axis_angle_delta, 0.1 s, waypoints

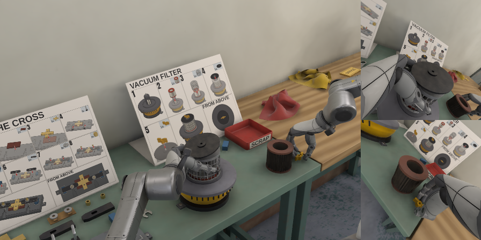R 579 -318 879, 0 0 -100, 94 33 0, 22, tips 15 30 134, 25 68 136, 6 69 135, -11 71 131. L 644 57 997, 0 -92 -40, -100 0 0, 97, tips 9 10 133, 25 -102 136, 7 -103 136, -11 -101 132. Base. Camera -131 652 1677, 72 -49 -49, -59 -81 -5

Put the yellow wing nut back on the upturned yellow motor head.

right position: 0.0 0.0 0.1; rotation: 0.41 -0.80 -0.44 0.2; gripper: 0.8; thumb: 0.1 0.6 0.1; index: 0.0 -1.1 0.0; middle: 0.0 -0.8 0.0; ring: 0.0 -0.8 0.0
left position: 0.0 0.0 0.1; rotation: -0.99 -0.14 0.00 0.6; gripper: 8.3; thumb: -0.4 -1.9 0.3; index: 0.0 0.9 0.1; middle: -0.1 1.0 0.0; ring: 0.0 0.4 0.0
base: 0.0 0.0 0.0
